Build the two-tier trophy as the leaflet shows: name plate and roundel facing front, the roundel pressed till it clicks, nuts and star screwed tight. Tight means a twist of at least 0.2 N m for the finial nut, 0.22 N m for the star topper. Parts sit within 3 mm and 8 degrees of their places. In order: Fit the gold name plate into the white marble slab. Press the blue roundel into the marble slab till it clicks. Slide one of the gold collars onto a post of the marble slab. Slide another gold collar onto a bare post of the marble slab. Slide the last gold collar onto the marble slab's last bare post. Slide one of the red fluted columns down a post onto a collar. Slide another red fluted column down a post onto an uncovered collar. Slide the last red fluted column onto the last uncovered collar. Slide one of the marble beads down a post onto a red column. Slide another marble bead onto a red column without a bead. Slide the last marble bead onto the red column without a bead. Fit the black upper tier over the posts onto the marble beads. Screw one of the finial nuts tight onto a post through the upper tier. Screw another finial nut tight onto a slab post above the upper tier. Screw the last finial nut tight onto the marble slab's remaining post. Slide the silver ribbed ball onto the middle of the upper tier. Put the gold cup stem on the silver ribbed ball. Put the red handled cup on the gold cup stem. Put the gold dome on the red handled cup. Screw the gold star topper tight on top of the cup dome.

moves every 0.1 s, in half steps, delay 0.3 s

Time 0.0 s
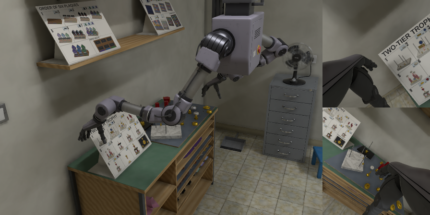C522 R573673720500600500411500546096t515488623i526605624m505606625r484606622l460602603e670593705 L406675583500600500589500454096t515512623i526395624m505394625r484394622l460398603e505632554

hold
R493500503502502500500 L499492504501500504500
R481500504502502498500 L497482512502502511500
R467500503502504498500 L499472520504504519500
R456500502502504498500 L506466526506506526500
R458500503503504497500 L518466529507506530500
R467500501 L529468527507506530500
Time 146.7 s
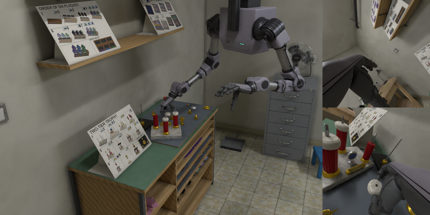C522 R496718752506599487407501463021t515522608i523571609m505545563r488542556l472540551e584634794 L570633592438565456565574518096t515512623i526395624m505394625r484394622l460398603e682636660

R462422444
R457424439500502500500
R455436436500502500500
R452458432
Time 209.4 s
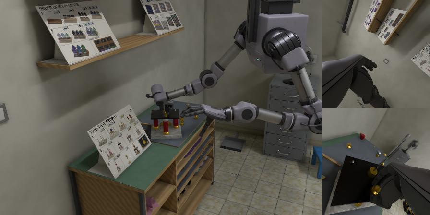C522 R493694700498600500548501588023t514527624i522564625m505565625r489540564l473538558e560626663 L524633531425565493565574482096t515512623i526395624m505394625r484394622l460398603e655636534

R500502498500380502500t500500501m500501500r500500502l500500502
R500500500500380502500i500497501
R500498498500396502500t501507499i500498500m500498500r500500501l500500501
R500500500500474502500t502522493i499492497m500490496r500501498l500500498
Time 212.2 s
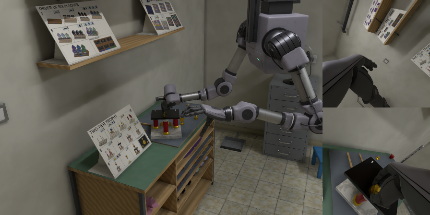C522 R494695699499600499501501600019t513529624i522563625m505562624r489540563l473538556e573635663 L525633531425565493565574482096t515512623i526395624m505394625r484394622l460398603e655636534

R500498502500530500500t506523493i499489497m500489496r500501497l500501498
R499498504t506522493r500501497l500501498
Rm500490496l500501498
Rt503517495i499492497m500493497
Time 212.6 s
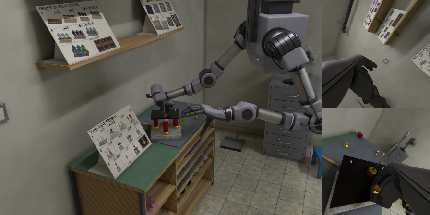C522 R494695699499600500558501581019t513529624i522563625m505562625r489540560l473538554e557623663 L524633531425565493565574482096t515512623i526395624m505394625r484394622l460398603e655636534

R497498503500498500500t501506499i500497499m500498499r500500501l500500501
R497500503500490500500t499500500i500501500m500501500
R496500501500454500500t500499500
R496500501500414500500i500501500m500501500
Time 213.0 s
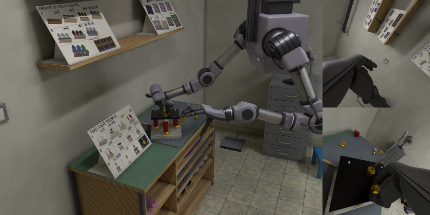C522 R495695699499600500560501580019t514528624i522563625m505562625r488541557l472539552e556623663 L525633531425565493565573482096t515512623i526395624m505394625r484394622l460398603e655636534

R500502498500390500500t501500500i500501500
R500500498500382500500t500498499i500503500m500502499
R500500498500382500500
R500500500500380502500t501503500i500498500m500500499r500499508l500499506
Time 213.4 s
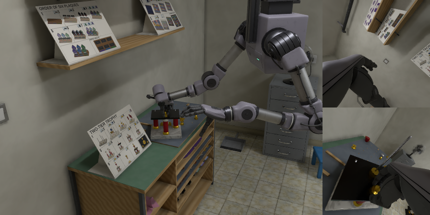C522 R494695700499600500534501594023t514526624i522565625m505564626r488541558l473539553e565630662 L524633531425565493565573482096t515512623i526395624m505394625r484394622l460398603e655636534

R502502498498380502500i500495500m500501501
R502500500500396502500l500499505
R500500500500472502500t500500501i500499499
R498502500498560502500t501514496i499493497m500493497r500500499l500500499
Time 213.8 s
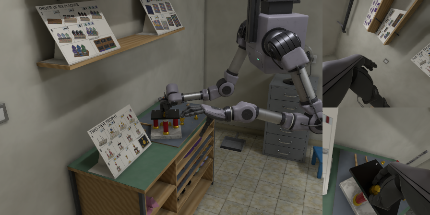C522 R494695699501600499453501588026t514525624i522567625m505566625r488541559l473539554e587641666 L524633531425565493565573482096t515512623i526395624m505394625r484394622l460398603e655636534

R496502499498606502500t502528489i499485495m500486494r500500497l500500497
R498500502500618500500t504536483i498481493m500483492
R499498504502618498500t505535484r500500497l500500498
R499498504500620498500t505534485i498481493m500484493r500500497l500500498
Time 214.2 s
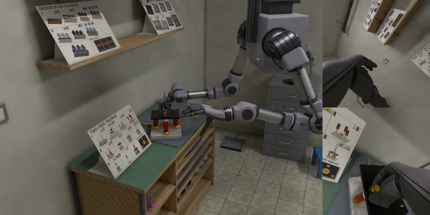C522 R494695699500600499435501576022t515528625i522565625m505566625r489540566l473538559e592642669 L525633531425565493565573482096t515512623i526395624m505394625r484394622l460398603e655636534

R501498504500620498500t506533485l500500498
R501498504500612498500t506530488i499484495m500486495r500500497l500500498
R502498502500570498500t505523492i499488497m500490497l500501498
R502498502500530498500t505521493i499489497m500491497r500501497l500501498
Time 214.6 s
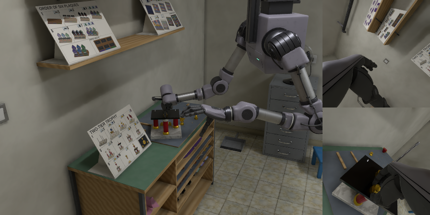C522 R494695699499600499512501599018t513530624i522563625m505564624r489540562l473538556e572634663 L524633531425565493565574482096t515512623i526395624m505394625r484394622l460398603e655636534

Rt505520493l500501498
Rt504519494i499490497m500492497r500501498l500501498
Rr500501499
Rt502514496i499492498m500494498
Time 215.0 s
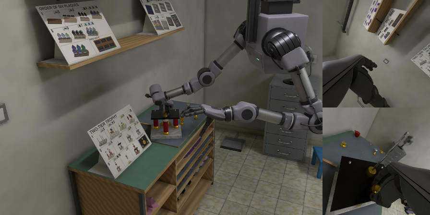C522 R494695699499600500560501580019t514530624i522563625m505564625r488541558l473539553e555622663 L524633531425565493565574482096t515512623i526395624m505394625r484394622l460398603e655636534

Rt501505499i500497499m500498499
R500500500500490500500t500500499i500501500m500501500r500499501l500499501
R500500500500452500500t500500499
R500500500498412500500i500501500m500501500
R502502498500390500500t501500500i500501500m500501500
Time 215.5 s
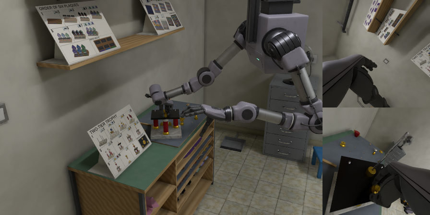C522 R494695700499600500560500580021t514528624i522563625m505564625r488542556l472539551e556622663 L525633531425565493565573482096t515512623i526395624m505394625r484394622l460398603e655636534

R500500498500382502500t500498500i500503500m500503500
R501500496500380502500m500502500
R500500498500382502500t500501501i500497500m500498500r500499509l500499507
R500500498500382502500t500504501i499494500m500495500
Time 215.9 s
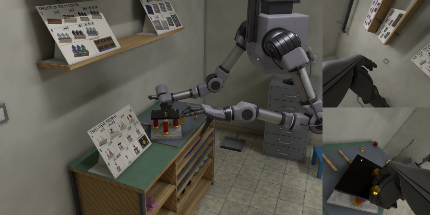C522 R494695700500600499514501599024t515527624i522565625m505566625r488541557l473539552e571633663 L524633531425565493565573482096t515512623i526395624m505394625r484394622l460398603e655636534

R500500498500396502500m500495500
R502500500500472502500i500499500m500496500l500500502
R500502500500560502500t501515495i499492497m500494497r500500499l500500499
R498502498500608502500t502527490i499486495m500490495r500500497l500500498
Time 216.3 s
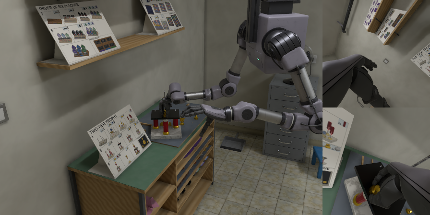C522 R494695699501600499436501577023t515526625i522564626m505565626r489540564l473537557e591642669 L524633531425565493565573482096t515512623i526395624m505394625r484394622l460398603e655636534

R498500500500620500500t503528489i499485494m500489494
R498500502500616500500t504525491i499486495m500489495r500500497l500500498
R500500502500618498500r500500497l500500498
R500500502500618498500t506525491l500500498
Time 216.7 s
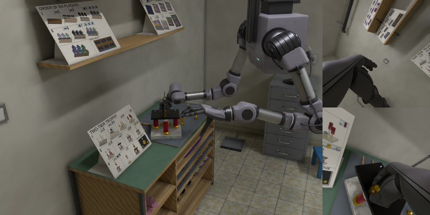C522 R494695699499600499461501592019t513529624i522563626m505563625r489540564l473538558e583640665 L524633531425565493565574482096t515512623i526395624m505394625r484394622l460398603e655636534

R500500502500612498500t507525491r500500497l500500498
R502498500500574498500
Rt509523492i499488496m500489496r500501497l500501498
hold
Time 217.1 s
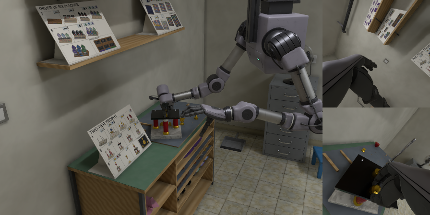C522 R494695700498600499541501591019t511529624i522562625m505563625r489540561l473538555e560626663 L525633531425565493565574482096t515512623i526395624m505394625r484394622l460398603e655636534

hold
Rm500490496r500501498l500501498
hold
Rt508523492r500501499
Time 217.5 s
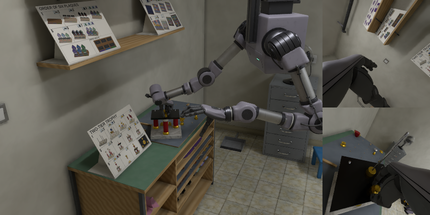C522 R494695700499600500560501580019t513529624i522563625m505563625r488541558l473538553e556622663 L525633531425565493565574482096t515512623i526395624m505394625r484394622l460398603e655636534

R500498502i499488496r500501499l500501499
hold
hold
Rt504512497i499494498m500495498
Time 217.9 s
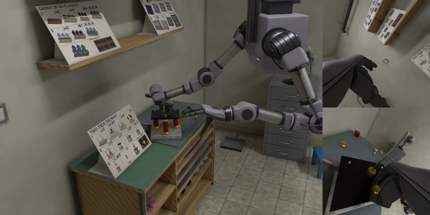C522 R494695700499600500560501580019t513529624i522563625m505563625r488542556l472539551e556622663 L525633531425565493565573482096t515512623i526395624m505394625r484394622l460398603e655636534

R500498502500492500500t499500500i500499500m500499500
R500498500500454500500t500499500i500501500m500501500
R498498500500414500500l500499500
R500502498500392500500t501500500i500501500m500501500
R500502498500384502500t502502500i500498500m500499500r500497511l501498509
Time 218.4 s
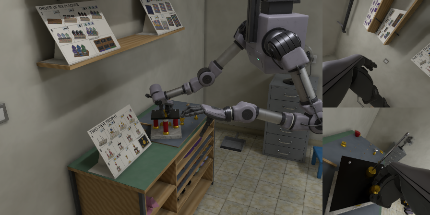C522 R494695700499600499555501583022t513527624i522563625m505564625r488543556l472540551e560626663 L524633531425565493565574482096t515512623i526395624m505394625r484394622l460398603e655636534

R502500498500382502500t502508498i500497499m500497499r500497510
R502500498502396502500t503522494i499490497m500491496r500499506l500499505
R500500500502472502500t502532487i499484494m500486493r500501498l500501498
R498500500500558502500t502534486i499482493m500485493r500500497l500500497
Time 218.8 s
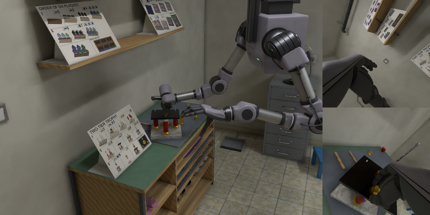C522 R494695700500600499493501600024t514526625i522564625m505565625r488541557l473539553e576637663 L524633531425565493565573482096t515512623i526395624m505394625r484394622l460398603e655636534

R496500501500608500500t500533486m500486494r500500497l500500498
R499500504500618500500t504532487r500500497l500500498
R503500503500618500500t508531488i499486495l500500498
R506500501500610498500t510526491i499490497m500487495r500501497l500500498
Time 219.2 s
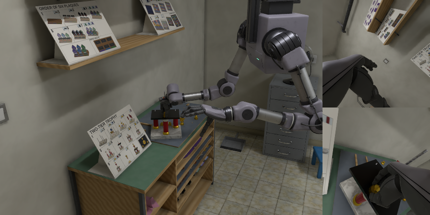C522 R494695699499600499470501596019t514530624i522563625m505563624r489540562l473538556e583639665 L525633531425565493565573482096t515512623i526395624m505394625r484394622l460398603e655636534

R506498501500572498500t511526491r500501497l500501498
R504498499500532498500t511524492i499491497m500488495l500501498
Rt512522493i499492497m500489495r500501498l500501498
Rt512521494i499493498m500490496l500501498
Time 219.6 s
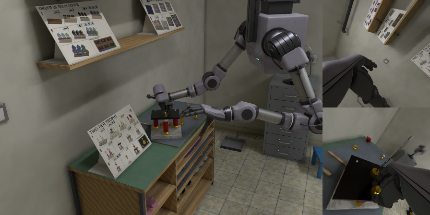C522 R494695700498600500549501587018t508529624i522561624m505564625r488541559l473538554e560626663 L524633531425565493565574482096t515512623i526395624m505394625r484394622l460398603e655636534

R502500500t508515496i499494498m500493497l500501499
Rt501505499i500497499m500498499l500500501
Rt498500500i500499500m500501501r500499501
Rt499500500i500500499
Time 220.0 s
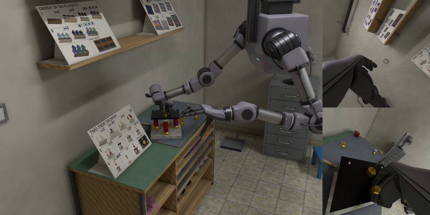C522 R494695700499600500560500580019t511529624i522563625m505563625r488542556l472539551e556622663 L524633531425565493565574482096t515512623i526395624m505394625r484394622l460398603e655636534

Rt500500499i500501500m500502500
hold
Rt500498499i500503500m500504499
Rt500497500i500503500m500503500
R500500500500492500500m500501500
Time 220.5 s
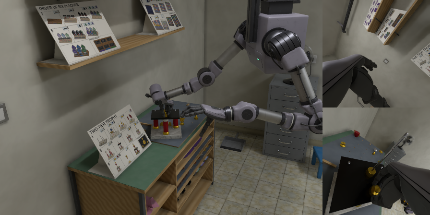C522 R494695700499600500560500580023t509526624i522564625m505565625r488541557l472539552e556622663 L524633531425565493565573482096t515512623i526395624m505394625r484394622l460398603e655636534

R498500500500454500500t502499500r500500503l500499502
R498502498498412500500t504501500i500501500m500500501r500499505l500499504
R503502497500386500500t505502500r500499506l500499505
R502500498500382500500t504501501r500499506l500499504
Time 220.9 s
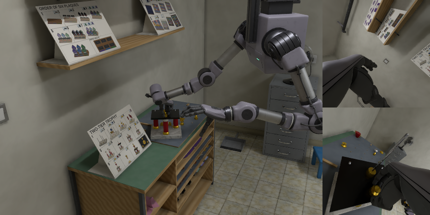C522 R494695700499600500557501582029t509524624i522567625m505567625r488541557l472539553e556623663 L524633531425565493565574482096t515512623i526395624m505394625r484394622l460398603e655636534

R500500498500384500500t502501501l500499503
R500498500502392502500
R502498500502432502500l500500501
R500498500500480502500r500500501
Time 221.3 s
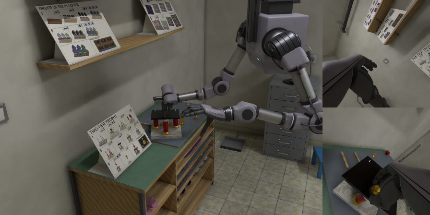C522 R494695699501600499483501599028t514525624i522568625m505568626r489540564l473538558e577637663 L525633531425565493566573482096t515512623i526395624m505394625r484394622l460398603e655636534

Rt501500500
R498500500500504502500
hold
hold
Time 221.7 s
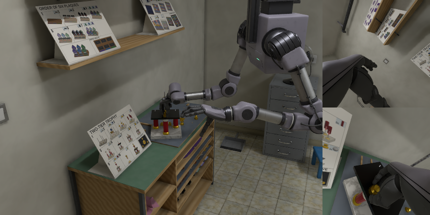C522 R494694699500600499447501585027t514525625i522568625m505568626r489540566l473537559e588641667 L524633531425565493565574482096t515512623i526395624m505394625r484394622l460398603e655636534

hold
hold
Rt500504500i500498501m500495500
Rt500506500i499494501m500494500
Ri500495500m500494500
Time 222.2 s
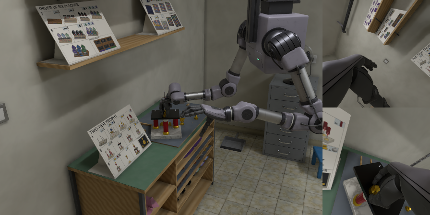C522 R494695699500600499448501585027t515525625i522568625m505568626r489540566l473537559e588641667 L524633531425565493565574482096t515512623i526395624m505394625r484394622l460398603e655636534

Rt500500499i499493499m500499499
R500500500500512500500t501509497m500495497
R500500500500532500500t502524492i499488496m500488495r500500498l500500498
R500500500500548500500t504537485i499482493m500483492r500500497
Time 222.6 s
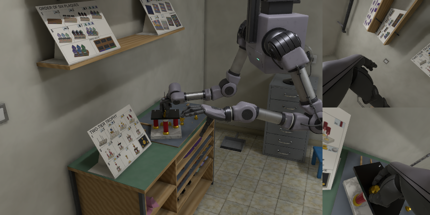C522 R494695699500600499448501585022t515527625i522564626m505564626r489540566l473537559e588641667 L524633531425565493565574482096t515512623i526395624m505394625r484394622l460398603e655636534

R500500500500556500500t506540482i498480492m500481491l500500497
R502498502500544498500r500500497
R502498502500524498500t510539482m500480490r500500497l500500498
Rt512538483i499483493l500500498
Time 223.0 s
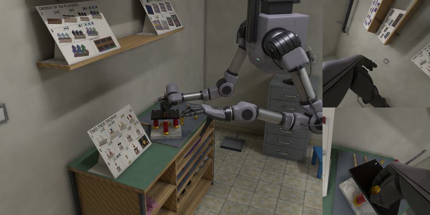C522 R494695699499600499470501595019t512529624i522562625m505563625r489540564l473537557e584640665 L524633531425565493565574482096t515512623i526395624m505394625r484394622l460398603e655636534

Rt513536484i499484493m500481491r500500497l500500498
Rt513534486i499485494m500482492l500501498
R504500501500504500500t513532488i499487495m500484493r500501497l500501498
R504500501500512500500t513531488l500501498
